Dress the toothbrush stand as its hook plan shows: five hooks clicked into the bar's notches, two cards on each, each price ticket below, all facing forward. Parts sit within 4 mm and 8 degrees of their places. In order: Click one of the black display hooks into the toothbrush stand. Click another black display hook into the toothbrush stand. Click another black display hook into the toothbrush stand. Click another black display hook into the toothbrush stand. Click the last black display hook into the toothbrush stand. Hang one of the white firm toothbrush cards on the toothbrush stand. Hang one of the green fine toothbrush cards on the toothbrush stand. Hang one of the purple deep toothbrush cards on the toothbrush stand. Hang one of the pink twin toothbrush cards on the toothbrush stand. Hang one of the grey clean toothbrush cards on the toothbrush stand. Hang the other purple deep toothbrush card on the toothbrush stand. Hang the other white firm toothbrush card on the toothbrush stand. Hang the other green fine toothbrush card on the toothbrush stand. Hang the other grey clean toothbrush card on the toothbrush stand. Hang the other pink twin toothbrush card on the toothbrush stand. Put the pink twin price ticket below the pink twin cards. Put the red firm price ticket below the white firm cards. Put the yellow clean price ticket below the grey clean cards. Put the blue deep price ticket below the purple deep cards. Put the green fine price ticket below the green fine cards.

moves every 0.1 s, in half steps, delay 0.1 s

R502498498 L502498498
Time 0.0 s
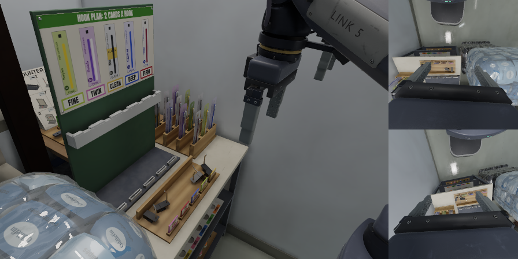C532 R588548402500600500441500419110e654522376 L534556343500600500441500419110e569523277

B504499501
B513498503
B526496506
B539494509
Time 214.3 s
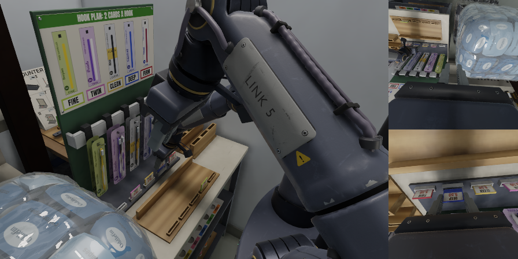C532 R477667439473595516450500413049e538560391 L488561333465592520450500414017e544544261

R502520500
hold
hold
R502500500
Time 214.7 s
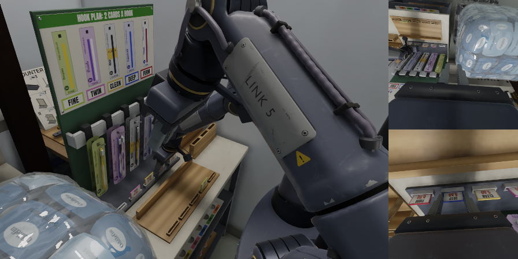C532 R477671439473595516450500413049e536562392 L488561333465592520450500414017e544544261

hold
R502500500500500500514
R502500500500500500512
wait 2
R502496500
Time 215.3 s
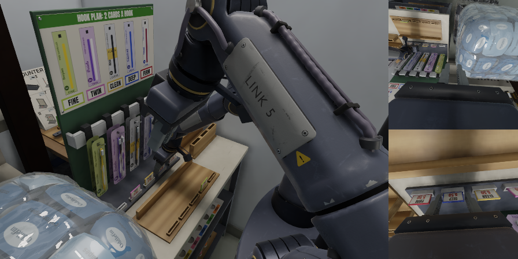C532 R477671439473595516450500413061e536562392 L488562333465592520450500414017e544544261

R506484499
R511466495
R521446490
R534436483
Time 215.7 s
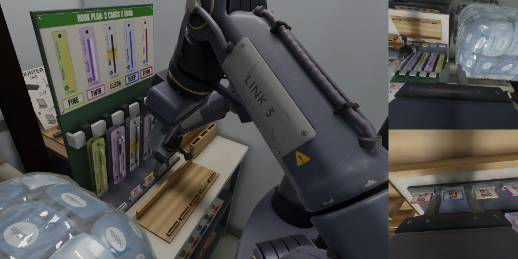C532 R477668439473595516450500413061e538560391 L488561333465592520450500414017e544544261

R559444474e551450469
R580466466
R594482461
R596488459500500498500
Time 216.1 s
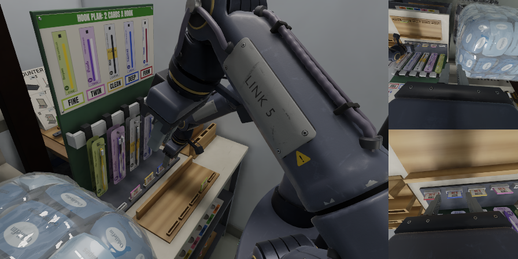C532 R488657434473595516450500413061e549550386 L488561333465592520450500414017e544544261

R599490457
R597492457
R596492459
R592496461
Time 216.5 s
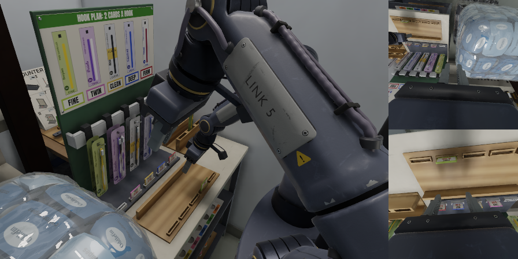C532 R508655425473595516450500413061e563540383 L488562333465592520450500414017e544544261

R575512469
R552530479
R525536492
R504532500
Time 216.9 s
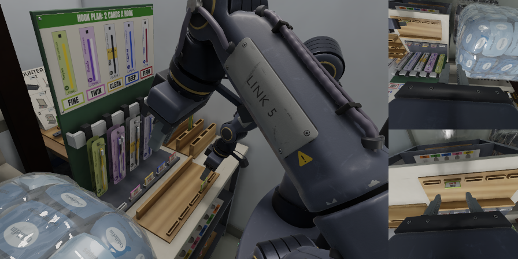C532 R524658419473595516450501413061e572536384 L488561333465592520450500414017e544544261

R498520504498500500500
hold
hold
hold
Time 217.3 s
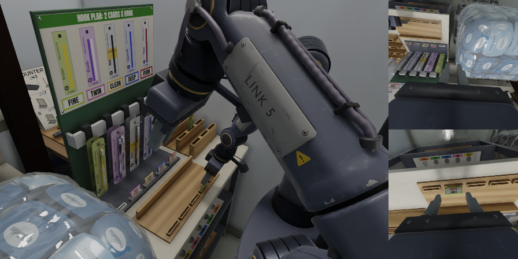C532 R524662419474595516450500414061e568537389 L488561333465592520450500414017e544544261

R500498500
hold
hold
hold
R498510502
